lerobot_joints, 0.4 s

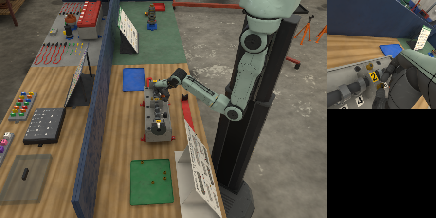R joints 84 -5 116 -14 -77 22, 93 -457 183, 0 0 -100, -31 -95 0, 8, tips 22 37 128, 24 76 130, 8 52 89, -14 48 79. Torso joints 838. Base. Camera 1145 248 1247, -62 -41 -67, -56 83 2
{"j1.pos": 84.5, "j2.pos": -4.8, "j3.pos": 116.0, "j4.pos": -14.3, "j5.pos": -76.9, "j6.pos": 22.4, "grip.pos": 7, "thumb_x.pos": 22.3, "thumb_y.pos": 37.5, "thumb_z.pos": 128.4, "index_x.pos": 23.5, "index_y.pos": 75.9, "index_z.pos": 130.3, "middle_x.pos": 8.4, "middle_y.pos": 52.3, "middle_z.pos": 89.1, "ring_x.pos": -13.5, "ring_y.pos": 48.5, "ring_z.pos": 79.3, "t1.pos": 837.8, "forward.pos": 0.0, "left.pos": 0.0, "turn_left.pos": 0.0}

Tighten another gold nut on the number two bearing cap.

{"j1.pos": 85.4, "j2.pos": -5.1, "j3.pos": 116.2, "j4.pos": -12.4, "j5.pos": -75.9, "j6.pos": 19.5, "grip.pos": 7, "thumb_x.pos": 22.4, "thumb_y.pos": 37.4, "thumb_z.pos": 128.4, "index_x.pos": 23.3, "index_y.pos": 75.7, "index_z.pos": 130.3, "middle_x.pos": 8.4, "middle_y.pos": 52.4, "middle_z.pos": 88.5, "ring_x.pos": -13.5, "ring_y.pos": 48.5, "ring_z.pos": 79.4, "t1.pos": 837.8, "forward.pos": 0.0, "left.pos": 0.0, "turn_left.pos": 0.0}
